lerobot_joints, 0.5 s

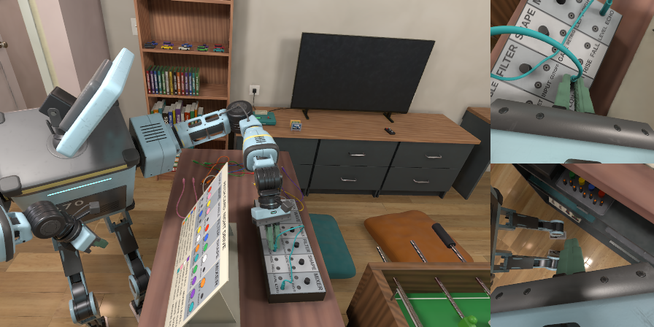R joints 139 30 -102 137 -78 45 -5, 284 9 61, -17 50 -85, 95 31 0, 0. L joints 3 109 21 105 99 -47 10, 547 452 65, 50 -12 -86, -25 -97 -1, 9. Torso joints 344. Base. Camera 1005 -8 781, -68 48 -55, 54 84 7
{"right_j1.pos": 139.2, "right_j2.pos": 29.9, "right_j3.pos": -102.0, "right_j4.pos": 136.7, "right_j5.pos": -78.2, "right_j6.pos": 45.2, "right_j7.pos": -5.2, "right_grip.pos": 0, "left_j1.pos": 2.6, "left_j2.pos": 108.8, "left_j3.pos": 20.7, "left_j4.pos": 105.3, "left_j5.pos": 98.5, "left_j6.pos": -46.6, "left_j7.pos": 9.6, "left_grip.pos": 8, "t1.pos": 344.5, "forward.pos": 0.0, "left.pos": 0.0, "turn_left.pos": 0.0}

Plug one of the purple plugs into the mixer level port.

{"right_j1.pos": 139.2, "right_j2.pos": 29.8, "right_j3.pos": -102.0, "right_j4.pos": 136.6, "right_j5.pos": -78.1, "right_j6.pos": 45.2, "right_j7.pos": -5.2, "right_grip.pos": 0, "left_j1.pos": 1.7, "left_j2.pos": 109.9, "left_j3.pos": 20.8, "left_j4.pos": 104.7, "left_j5.pos": 100.1, "left_j6.pos": -47.9, "left_j7.pos": 9.0, "left_grip.pos": 22, "t1.pos": 344.3, "forward.pos": 0.1, "left.pos": 0.0, "turn_left.pos": 0.0}
